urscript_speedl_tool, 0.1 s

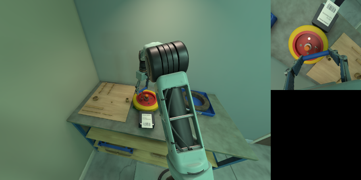R 57 488 566, 0 100 1, -74 1 -68, 98. Base. Camera 1593, 0 65 76, 100 0 0

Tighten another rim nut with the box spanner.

speedl(in_tool([-0.001, 0.001, -0.138, 0.03, -0.03, -1.11]), a=5)
rq_move(90)
set_base([0.000, 0.000, 0.00])
